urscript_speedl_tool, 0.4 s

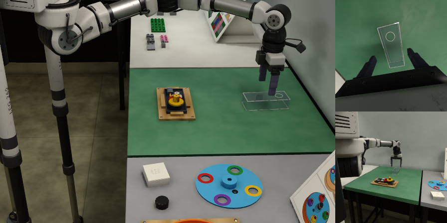R 332 661 1275, 0 100 1, 13 1 -99, 86. Base. Camera 735, 1 52 86, 100 -2 0

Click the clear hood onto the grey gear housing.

speedl(in_tool([0.001, 0.015, 0.061, 0.00, 0.00, 0.00]), a=5)
rq_move(55)
set_base([0.000, 0.000, 0.000])
